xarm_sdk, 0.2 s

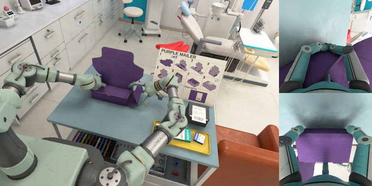R 651 -198 61, 8 72 -69, -84 42 35, 124, tips 0 -70 147, 60 34 147, -61 35 147. L 718 75 30, 74 2 -67, 61 38 69, 5, tips 0 12 144, 5 2 139, -13 -5 143. Base. Camera -115 -286 809, 72 7 -69, 18 -98 9
right.set_servo_cartesian([651.0, -197.9, 61.1, 153.1, 39.7, -134.8])
right.set_gripper_position(741)
right.move_thumb(0.0, -70.3, 146.7)
right.move_index(60.3, 34.4, 146.9)
right.move_middle(-60.7, 35.0, 146.6)
left.set_servo_cartesian([717.5, 74.5, 30.0, 133.9, 15.6, 106.2])
left.set_gripper_position(29)
left.move_thumb(0.0, 11.6, 144.2)
left.move_index(5.3, 2.2, 139.4)
left.move_middle(-13.1, -4.8, 143.1)
base.move(0.0, 0.0, 0.0)

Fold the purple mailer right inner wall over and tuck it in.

right.set_servo_cartesian([652.9, -187.0, 73.5, 153.6, 39.4, -134.0])
right.move_index(60.3, 34.5, 146.9)
right.move_middle(-60.7, 34.9, 146.6)
left.set_servo_cartesian([718.4, 76.3, 13.0, 132.4, 15.8, 105.0])
left.set_gripper_position(73)
left.move_thumb(0.0, -9.8, 130.7)
left.move_index(-14.7, 8.6, 124.7)
left.move_middle(14.4, 8.2, 123.6)
